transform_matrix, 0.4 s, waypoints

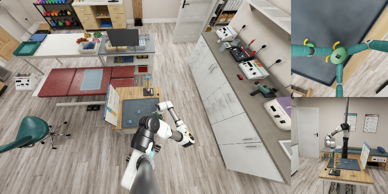R -25 -488 826, 1 0 -100, -92 -40 -1, 29, tips 0 -21 167, 18 10 167, -18 10 167. Base. Head -69 61. Camera -10 -69 2030, 17 -44 -88, -94 -35 0
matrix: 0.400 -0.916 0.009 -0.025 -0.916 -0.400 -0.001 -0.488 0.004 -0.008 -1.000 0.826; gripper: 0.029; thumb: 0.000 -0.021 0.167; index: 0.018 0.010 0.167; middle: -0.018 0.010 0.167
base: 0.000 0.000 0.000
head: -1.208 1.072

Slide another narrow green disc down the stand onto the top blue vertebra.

matrix: 0.398 -0.916 0.036 0.041 -0.915 -0.400 -0.054 -0.565 0.064 -0.011 -0.998 0.976; gripper: 0.014; thumb: 0.000 -0.019 0.166; index: 0.016 0.009 0.166; middle: -0.015 0.010 0.166
